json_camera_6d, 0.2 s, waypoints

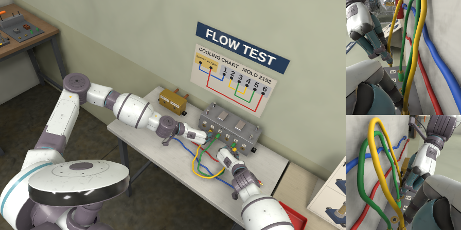R 284 176 1226, 46 -19 86, -78 -55 30, 2, tips 21 42 154, 24 73 156, 9 56 78. L 180 96 1329, 59 -11 80, -77 -38 52, 2, tips 21 -43 153, 25 -74 156, 9 -56 78. Base. Camera 1080, 7 -67 -74
{"right": {"position": [0.284, 0.176, 1.226], "rotation": [-0.417, 0.814, 0.404, -0.782, -0.548, 0.298], "gripper": 0.002, "thumb": [0.021, 0.042, 0.154], "index": [0.024, 0.073, 0.156], "middle": [0.009, 0.056, 0.078]}, "left": {"position": [0.180, 0.096, 1.329], "rotation": [-0.249, 0.917, 0.312, -0.766, -0.384, 0.516], "gripper": 0.002, "thumb": [0.021, -0.043, 0.153], "index": [0.025, -0.074, 0.156], "middle": [0.009, -0.056, 0.078]}, "base": [0.000, 0.000, 0.000]}

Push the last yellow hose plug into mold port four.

{"right": {"position": [0.284, 0.176, 1.225], "rotation": [-0.417, 0.814, 0.404, -0.782, -0.548, 0.298], "gripper": 0.000, "thumb": [0.022, 0.053, 0.150], "index": [0.026, 0.061, 0.153], "middle": [0.009, 0.056, 0.078]}, "left": {"position": [0.181, 0.095, 1.330], "rotation": [-0.248, 0.917, 0.312, -0.766, -0.383, 0.517], "gripper": 0.000, "thumb": [0.023, -0.059, 0.148], "index": [0.026, -0.059, 0.150], "middle": [0.009, -0.056, 0.078]}, "base": [0.000, 0.000, 0.000]}
